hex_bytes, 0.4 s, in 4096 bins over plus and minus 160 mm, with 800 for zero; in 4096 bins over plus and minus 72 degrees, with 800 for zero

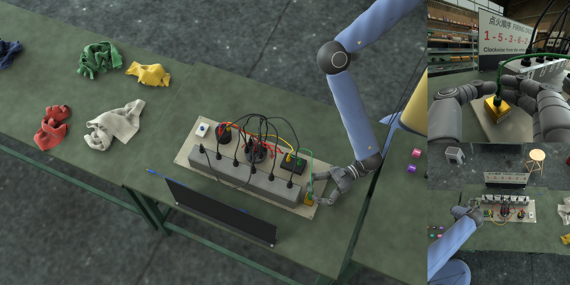R 236 1686 634, -89 13 -43, -44 -4 90, 3, tips 0 -14 158, 15 11 160, -15 13 160. Base. Camera 2623, -8 88 47, 100 9 0

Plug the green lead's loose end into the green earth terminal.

81A7FB7E4800800800FFF800800800800800800800800800800800800
